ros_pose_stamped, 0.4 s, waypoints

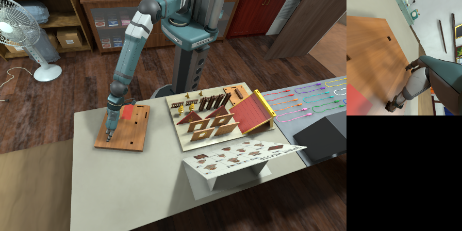R 727 326 837, 27 -22 -94, 63 78 -1, 71, tips 11 -11 123, 15 107 123, 6 43 74. Base. Camera 741 793 1588, -38 -40 -84, -80 59 8
pose: {position: {x: 0.7269, y: 0.3257, z: 0.8369}, orientation: {x: 0.326, y: 0.929, z: -0.061, w: 0.165}}
gripper: {position: 0.0710}
thumb: {thumb_x: 0.0113, thumb_y: -0.0110, thumb_z: 0.1228}
index: {index_x: 0.0148, index_y: 0.1067, index_z: 0.1232}
middle: {middle_x: 0.0062, middle_y: 0.0433, middle_z: 0.0744}
base: {forward: 0.0000, left: 0.0000, turn_left: 0.000}

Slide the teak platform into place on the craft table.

pose: {position: {x: 0.7261, y: 0.3289, z: 0.8592}, orientation: {x: 0.323, y: 0.929, z: -0.059, w: 0.168}}
gripper: {position: 0.0716}
thumb: {thumb_x: 0.0132, thumb_y: -0.0121, thumb_z: 0.1234}
index: {index_x: 0.0152, index_y: 0.1061, index_z: 0.1237}
middle: {middle_x: 0.0064, middle_y: 0.0439, middle_z: 0.0751}
